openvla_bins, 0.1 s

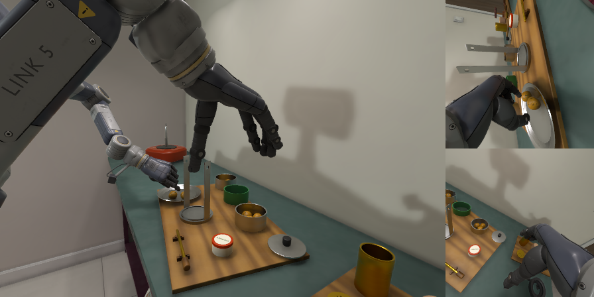R 11 9 331, 3 92 40, 86 -23 45, 96, tips 15 -12 123, 21 106 124, 4 106 125, -13 107 122, -28 104 102. L -190 146 807, 41 62 67, -81 -9 58, 25, tips 15 -19 124, 15 -75 125, 7 -43 74, -9 -41 66, -21 -39 59. Base. Camera 360, 2 -98 -18

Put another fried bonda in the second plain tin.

128 128 128 128 128 128 255 128 128 128 128 128 128 128 128 128 128 128 128 128 128 128 128 134 129 128 128 128 72 128 128 128 128 128 128 128 128 128 128 128 128 128 128 128 128 128 128
